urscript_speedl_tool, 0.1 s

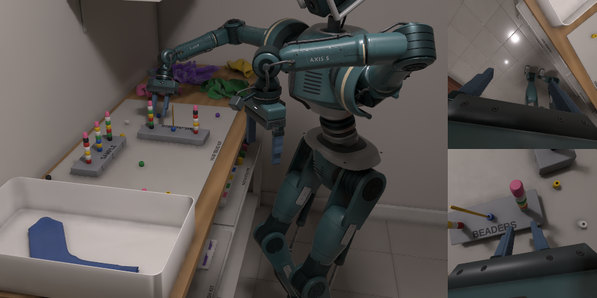R -237 723 1704, -14 86 -48, -96 -1 27, 33. L 96 527 1034, 0 100 0, -41 0 91, 110. Base. Camera 805, 0 46 89, 100 -1 0

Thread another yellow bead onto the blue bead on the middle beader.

speedl(in_tool([0.097, 0.192, -0.004, -0.04, 0.01, 0.15]), a=5) # right
rq_move(179) # right
speedl(in_tool([0.000, 0.000, 0.000, 0.00, 0.00, 0.00]), a=5) # left
rq_move(0) # left
set_base([0.000, 0.000, 0.00])
